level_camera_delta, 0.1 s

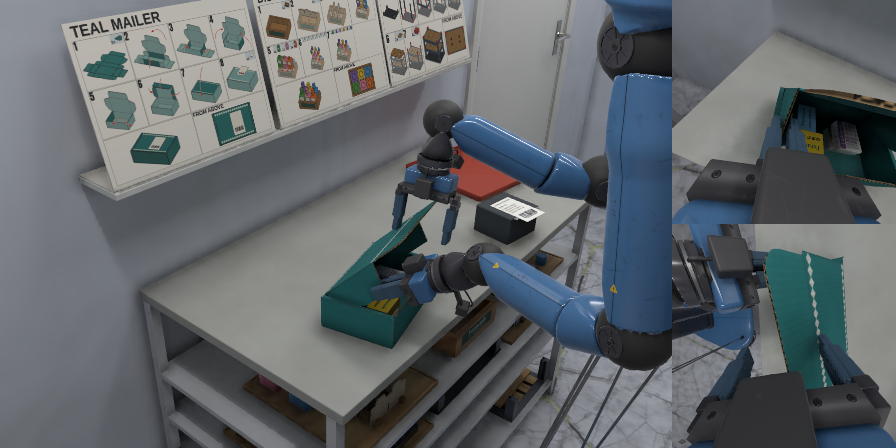R 172 633 1137, -13 98 -13, -87 -5 48, 94. L 90 716 1049, -76 52 40, 43 -7 90, 12. Base. Camera 840, 0 48 88, 100 0 0

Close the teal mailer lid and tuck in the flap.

R501500499500500500500 L516497490491502482510 B500500500
